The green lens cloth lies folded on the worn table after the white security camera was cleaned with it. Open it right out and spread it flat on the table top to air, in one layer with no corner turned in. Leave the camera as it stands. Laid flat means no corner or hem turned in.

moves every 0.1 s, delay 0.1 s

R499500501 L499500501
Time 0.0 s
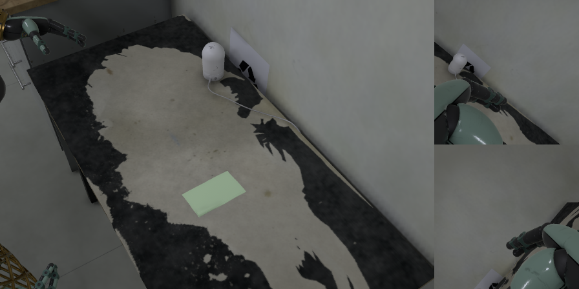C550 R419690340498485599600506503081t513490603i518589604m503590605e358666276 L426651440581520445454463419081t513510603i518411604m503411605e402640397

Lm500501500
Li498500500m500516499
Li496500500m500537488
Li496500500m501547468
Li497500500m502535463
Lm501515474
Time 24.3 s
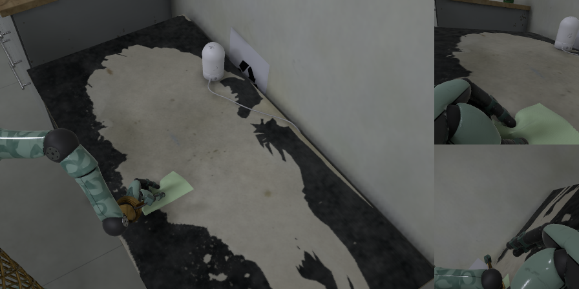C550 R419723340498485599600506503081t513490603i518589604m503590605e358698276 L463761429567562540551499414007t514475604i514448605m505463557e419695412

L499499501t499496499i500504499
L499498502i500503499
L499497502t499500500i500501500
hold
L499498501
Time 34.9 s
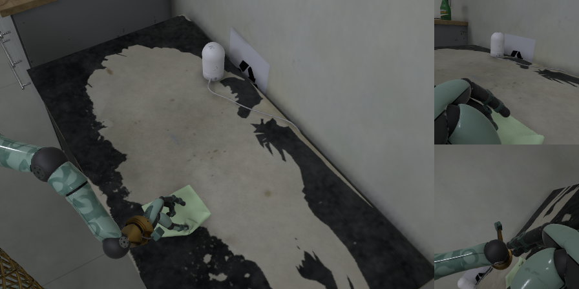C550 R419723340498485599600506503081t513490603i518589604m503590605e358698276 L481748402576562518516510402033t513492605i513429605m505463562e416695400

hold
L493500505500501500500
L487502509500503500500e498488503
L482503514500506500500e496481505
L477504517500507500500e496480509
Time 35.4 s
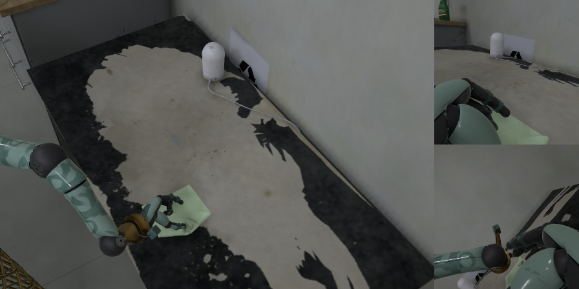C550 R419723340498485599600506503081t513490603i518589604m503590605e358698276 L478748404577561516512510401033t513492605i513429605m505463562e415689402

L475505519500507500500
L476505518500507501500
L482504514500505501500
L488503510500503500500
hold
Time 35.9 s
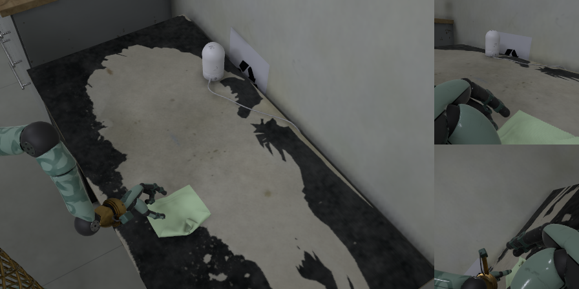C550 R419723340498485599600506503081t513490603i518589604m503590605e358698276 L467751413579561506499510401033t513492605i513429605m505463562e413681406

L497501502
hold
L499500501
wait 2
L500500501
L500500500
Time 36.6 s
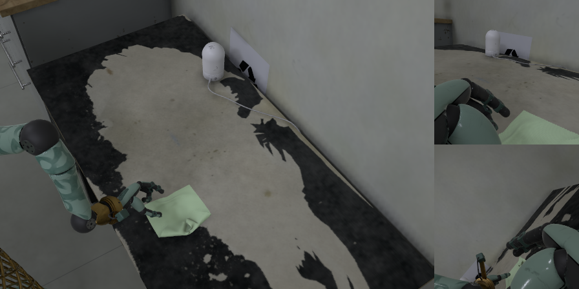C550 R419723340498485599600506503081t513490603i518589604m503590605e358698276 L466751413579562505499511401033t513492605i513429605m505463562e413681406

hold
hold
hold
L505503506500502500500t500503500i500498500
L512505512500503500500t500504500i500497500
L517507517500503500500t500506500i500494500
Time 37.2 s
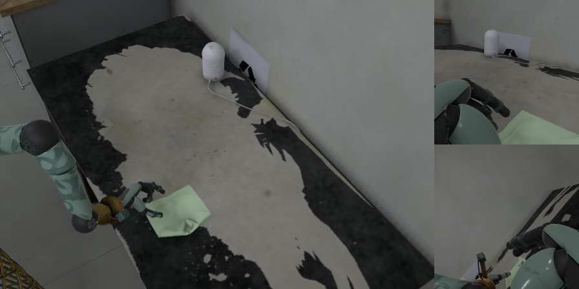C550 R419723340498485599600506503081t513490603i518589604m503590605e358698276 L468752414579562504497511401035t513493605i513428605m505463562e414683408

L519509518500504500500t500504500i500496500
L516509514500504500500t500505500i500495500
L512509508
L508508501
L506508496499501500500
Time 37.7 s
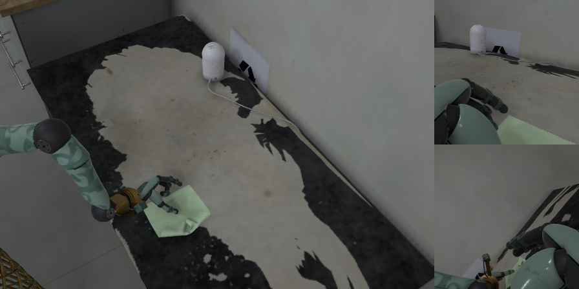C550 R419723340498485599600506503081t513490603i518589604m503590605e358698276 L477757421579562500492511401045t512500605i513421605m505463562e417688411

L505506494
L505503493
L505501493
L505500493
L505500492
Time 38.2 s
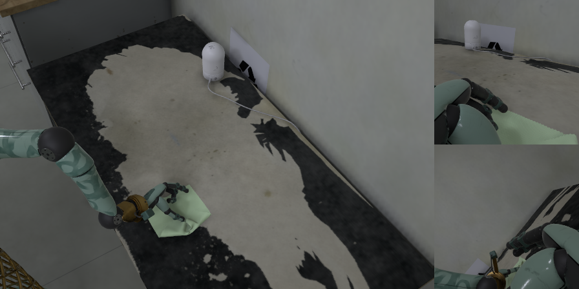C550 R419723340498485599600506503081t513490603i518589604m503590605e358698276 L481759416579562499491510401046t513501605i513421605m505463562e418691409

L505500492
L504499493
L503499494
L502500497
hold
